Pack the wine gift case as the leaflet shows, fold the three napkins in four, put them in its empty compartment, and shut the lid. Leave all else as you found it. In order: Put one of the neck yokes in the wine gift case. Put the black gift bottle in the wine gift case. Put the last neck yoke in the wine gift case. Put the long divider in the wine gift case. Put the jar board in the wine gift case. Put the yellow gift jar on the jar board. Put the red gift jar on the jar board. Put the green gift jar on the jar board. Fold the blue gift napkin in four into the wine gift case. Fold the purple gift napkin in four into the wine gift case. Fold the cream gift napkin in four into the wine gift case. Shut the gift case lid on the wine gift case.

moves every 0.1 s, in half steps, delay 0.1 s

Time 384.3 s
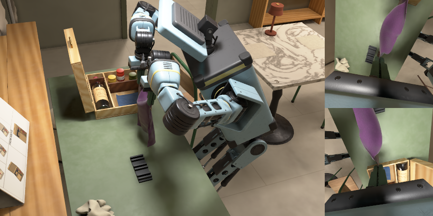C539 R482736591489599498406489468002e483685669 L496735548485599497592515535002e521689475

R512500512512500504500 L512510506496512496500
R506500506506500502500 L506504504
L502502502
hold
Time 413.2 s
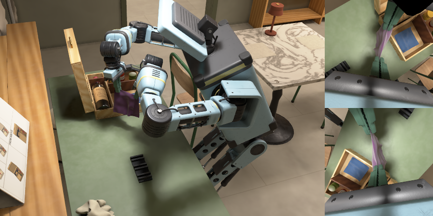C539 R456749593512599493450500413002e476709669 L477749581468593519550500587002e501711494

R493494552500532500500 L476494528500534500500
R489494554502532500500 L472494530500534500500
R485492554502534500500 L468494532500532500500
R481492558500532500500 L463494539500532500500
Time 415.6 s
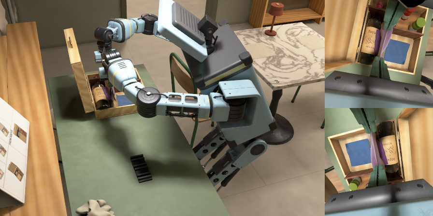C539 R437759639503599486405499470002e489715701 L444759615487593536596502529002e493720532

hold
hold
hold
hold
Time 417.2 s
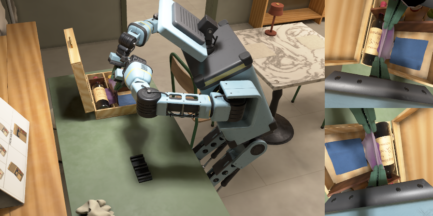C539 R443766641462588474415455473002e507721720 L451766617449583524586545526002e493717528

hold
hold
hold
R504508502 L506508500
R512516504 L512518502
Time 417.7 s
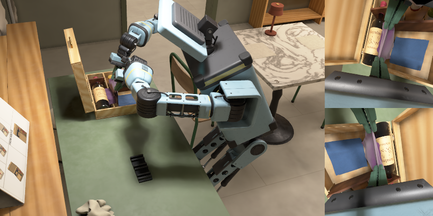C539 R444767641462588473415455473002e507722720 L451767617449583524586545526002e493718528

R520524508 L520524506
R528528512500500498500 L528528508
R532532512502500496500 L534532510500498498500
R532530512502500494500 L534532510502500494500
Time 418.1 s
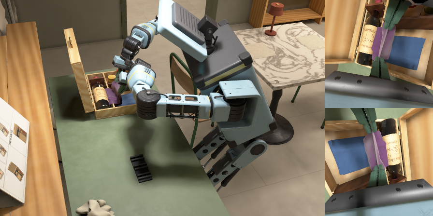C539 R449773643463589474414456473002e511723722 L457773619450583524586544527002e493721529

R534532512504500490500 L534534508502500490500
R534534512504500488500 L532536508504500486500
R534534512506500486500e504500502 L532536510504500484500
R534536512506500484500e502498502 L534536510504498484500
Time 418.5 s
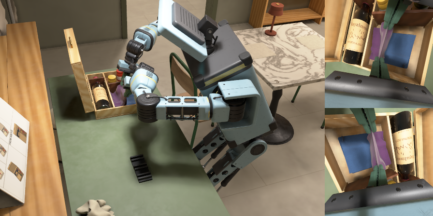C539 R457780645471593476411464472002e513724724 L464780621458587527589535527002e493726530

R534534512506500482500 L534534510506498484500
R534534512506500482500 L534536510506500482500e502522500
R534530512508500480500 L534532510506500480500
R536530511508500478500 L536532509506500478500
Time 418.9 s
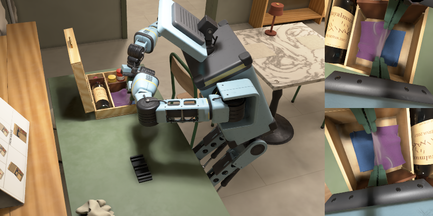C539 R464788647484597480407478471002e513725724 L472788624469590530593522529002e494732530

R534526512508500480500 L534526510506500478500
R530520512506500482500 L530520508506500482500
R524512510504500486500 L524512506506500486500
R516508506504500490500 L516508504504500490500
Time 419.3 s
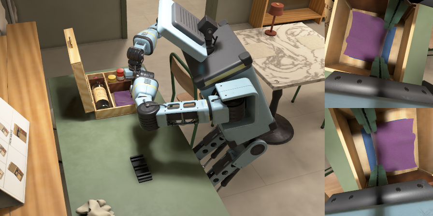C539 R471792649497599484405492470002e512726723 L478792626481592534595508530002e495737530

R510506504 L508506502
R502502502 L504502500500500496500
hold
hold
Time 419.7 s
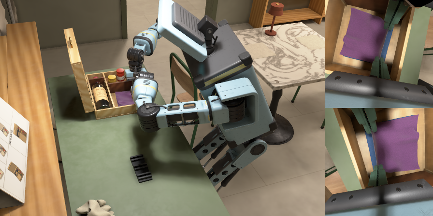C539 R472793650499599485405495470002e512727723 L480793626484592535595505530002e495738530

hold
R500498500500500500510 L500500498498500500510
R500498500500500500518 L500498498498500500518
R502496500 L500496500
R502494500 L502494502
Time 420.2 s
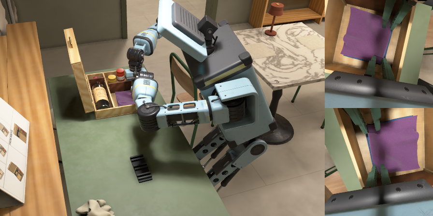C539 R472793650499599485405495470020e512726723 L480793626484593534595505530020e495737530

R504484502502500496500 L506484504502500496500
R508470504504500492500 L508470504504500492500
R504452504504498492500 L504450502502498494500
R498438502502496496504 L500436498498496494500
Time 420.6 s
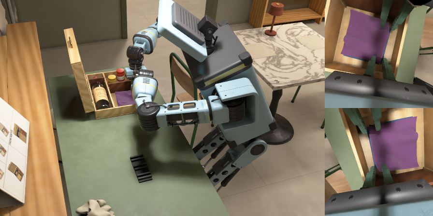C539 R473788650503599487405499470020e512725723 L481788626488593535595501530020e494735530

R494434500502494500500 L494428490496492496500e494452502
R490438498504490500506 L490428480494488496503e494446496
R488454496504488500500 L490440470492486496500
R488466496504490500500 L487452464492484496500
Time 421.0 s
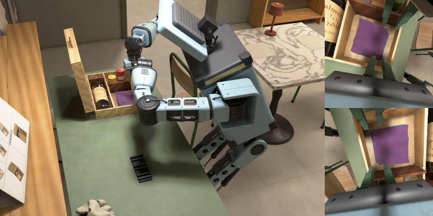C539 R472774650504599489407500464027e509721722 L479772623488594531593500537023e493725529

R492478500502492500500 L489462460494482496500
R494484500500490502500 L493468456494480496500
R496488500500490500500 L497474450496480496500
R496488500500492500503 L497474442496480498500
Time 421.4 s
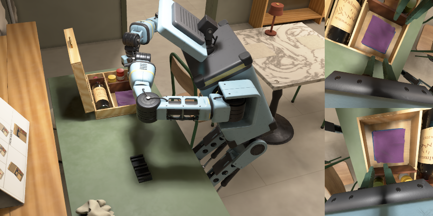C539 R470769650504599491410500457027e508720721 L477764614487596525587499550023e493720523

R494490500500492500500 L499478434496480498500
R496492500500492500500 L503480428496480496503
R496494500500492500500 L505484424496480496500e513482438
R496494502500492500500 L505488420494482496500
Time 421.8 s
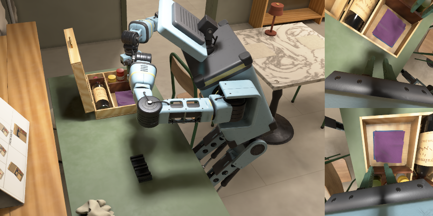C539 R469767650505599491412500452030e507719720 L477760599485597520578499563026e495717510

R498496502500492500500 L507492422494484496500
R498500502500494500500 L505496432496486498500
R498500502500496500500 L505498448498488498500
R500500502500498500500 L503500462498492498500
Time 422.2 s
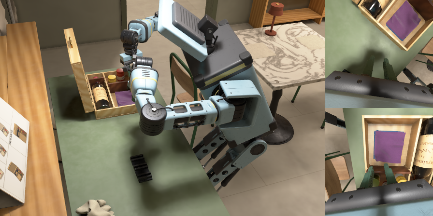C539 R468766651506599491415500447030e507719720 L478758583484598515570500572026e499716498

R500500500500498500500 L502500478
hold
R500500500
hold
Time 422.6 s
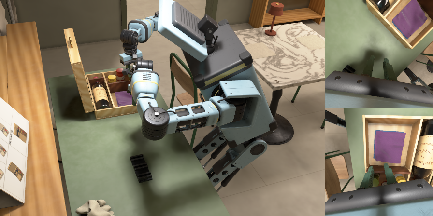C539 R468766651506599491416500447030e507719720 L479758579485598514568500573026e500716496

hold
R498504494502506500500 L500500500500498500500
R494508490502514500500
R490514484502520500500
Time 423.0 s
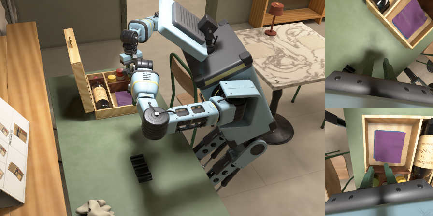C539 R468767650505600492414501449030e506719719 L479758579485598514568500574026e500716496

R488518480504526502500e480498482
R486520478504530502500e478498480
R484518476504530502500
R486518476504530500500
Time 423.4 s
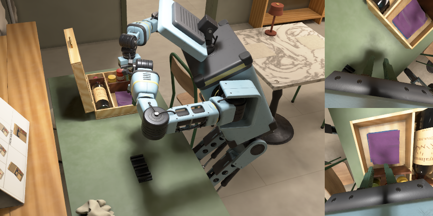C539 R465771646503600493405501468030e501719715 L479758579485598514568500574026e500717496

R486518478504530500500
R486520478504530502500
R486520476504530502500
R486520476504530502500
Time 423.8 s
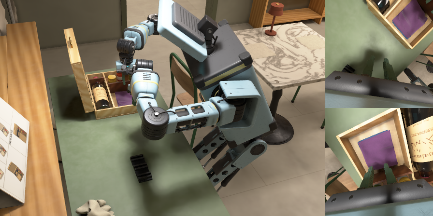C539 R462775641501600496400501491030e496721710 L479758579485598514568500574026e500717496

R486522478504530502500
R486528478504526500500
R486536478502522500500
R486546480502518500500
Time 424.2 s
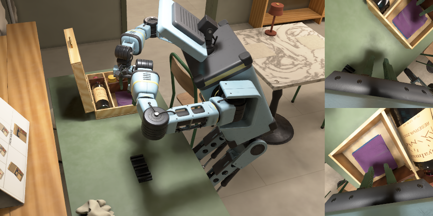C539 R458781635500600499401500512030e492724705 L479758579485598514568500574026e500717496

R488552482502514500500e484516476
R492548486502510500500
R494542492
R498534498500502502500
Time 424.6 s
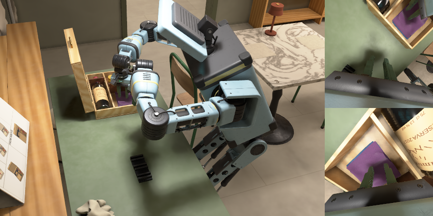C539 R456791632501600500402501521030e489728701 L479758579485598514568500574026e500717496

R500524500
R500512500500500500500
R500504500
hold
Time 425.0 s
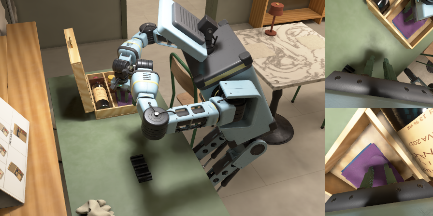C539 R456796632500600500402500522030e489729700 L479758579485598514568500574026e500717496

hold
R500502500
R500504500
R500504500
hold
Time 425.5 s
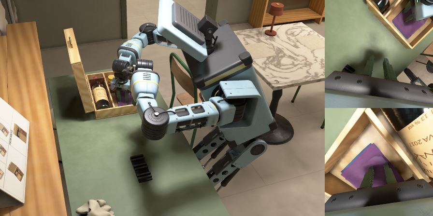C539 R456796632500600500402500522030e489729700 L479758579485598514568500574026e500717496

hold
R502500500500500500493e502510500
R502500500500500500490e504514502
R502502500e504512504
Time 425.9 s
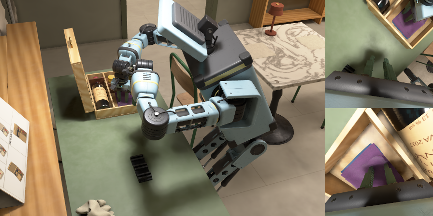C539 R456796632500600500402500522020e489731701 L479758579485598514568500574026e500716496

R504502500500500500492e502512500
Re502512500
R502500500500500500497
R502500500e504514502
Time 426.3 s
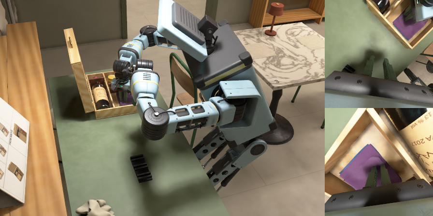C539 R457796632500600500402500522008e490733701 L479758579485598514568500574026e500717496

R502500498500500500495e504516500
R504502498e502514498
Re502510500
R502500500
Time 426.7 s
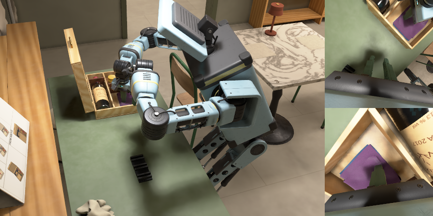C539 R457796632500600500402500522000e491736701 L479758579485598514568500574026e500717496

R502500500e504510502
R502500500
hold
hold
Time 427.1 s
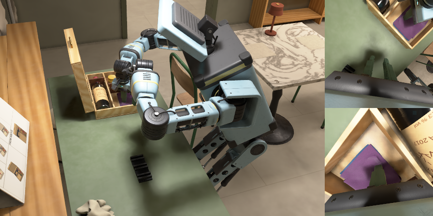C539 R457796632500600500402500522000e491737701 L479758579485598514568500574026e500716496

R500494500500496500500 L498502480
R500484500500492500500 L493502458500498500500
R500476498500488500500 L491504436500496500500
R500470500500484500500 L489506422500494500500e535504437
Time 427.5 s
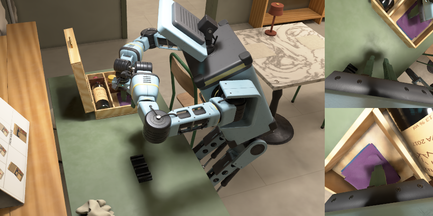C539 R458793632500600500401500516000e491736701 L477758571484598514566500575026e503718489

R500466500500482500500 L489506412500494500500e543504431
R500466498500482500500 L489506410500494500500e549504431
R500466498498482498500 L487506406500494500500
R500466496496482498507 L487506406498494500500
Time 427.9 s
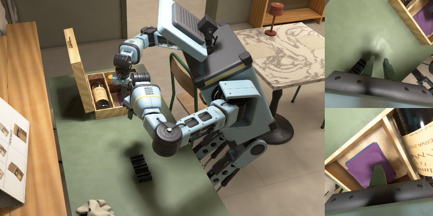C539 R458786631500600500400500502000e490733701 L474760551484598514563500578026e514719474

R502470494492484498500 L487508408498492500500
R502468492490484498500 L487506408500492500500
R502468492490484498500 L487506406500494500500
R502468490490484498505 L487506408500494500500
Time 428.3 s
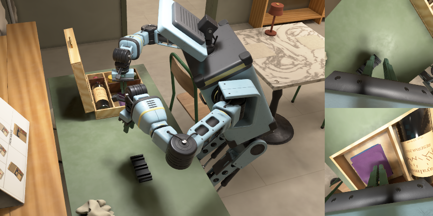C539 R458779630502600493401501490004e491731702 L471761531483598513559500581026e526721462

R502470490490484498500 L487506408500494500500e552498465
R502470490492484498500 L487506408498494500503
R502468490492484498500 L487506406498492500500
R502470490490484498504 L487506406500492500500
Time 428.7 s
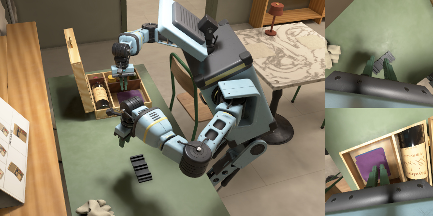C539 R459772627504599487403501477008e491729703 L468762510483598511555500584029e537721455

R502470490490486498500 L487506408500494500500
R502470488490486498503 L487506406498494500500
R502472484488490496500 L487506406498492500500
R504474482484494496503 L487506406500492500500e524498490
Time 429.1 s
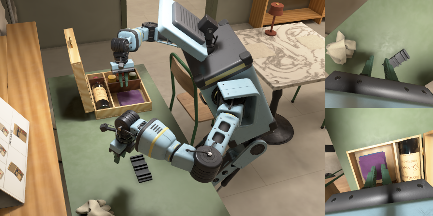C539 R459765625507598479405500468015e490727703 L465764490482598510550500586029e544722452

R504476480482498494500 L489508408500494500500e520496492
R504478478482500492503 L489506408500494500500e516498494
R502478476482500494500 L487504408500494500500e512496496
R502478476482500494500 L487506410498492500500
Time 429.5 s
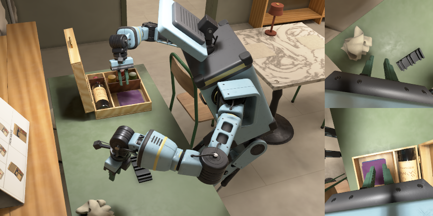C539 R460760620512593466406500467021e491728703 L462765469482598510546499589029e548721450

R502480480486500494500 L487506418
R502484484488500494503 L489504432500496502500
R502488488490500496500 L493504450500496502500
R502492492492500498500 L495502464498496500500
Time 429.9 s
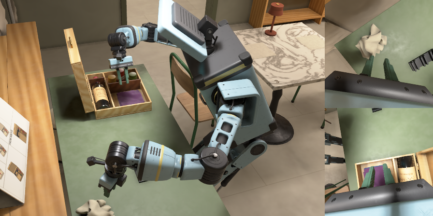C539 R460756616515589458406500467024e490729702 L460766454481598510543499590029e547722451

R500496496 L498500482
hold
hold
hold
L500512496498506498500
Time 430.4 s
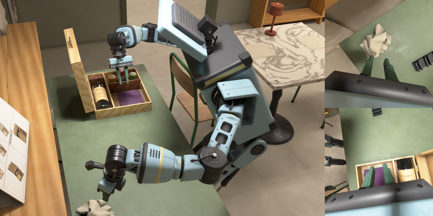C539 R460756615516588456406500467024e490729703 L460766452481598509542500591029e547722451

L502524490496514496500
L504536486494522496500
L504540482492526494500
L506546480492528492500
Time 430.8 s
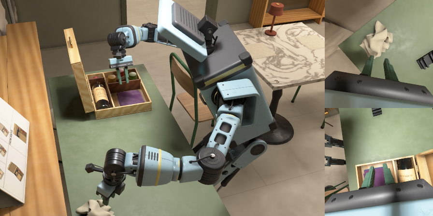C539 R460756615516588456406500467024e490729703 L460772449485599507553502585029e545724452

L504548480490530492500
L504550480490532494500
L504550480490530494500
L504554482492524494500
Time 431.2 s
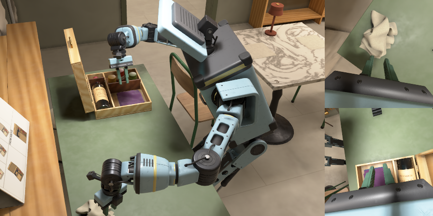C539 R460756615516588456406500467024e490729703 L461783445491600503571504570029e542727453

L502556488494516496500e488512506
L500552492496508498500
L500546496
L500536500
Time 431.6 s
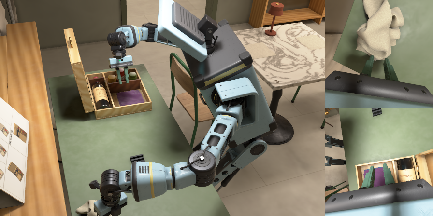C539 R460756615516588456406500466024e490729703 L461794442494600500578504562029e540730454

L498524500500500500497
L498512500
hold
hold
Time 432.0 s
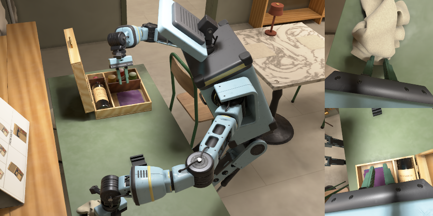C539 R460756615516588456406500467024e490729703 L461799442494600500579504562026e539732455

hold
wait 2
L504502504
L506504506
L504504504
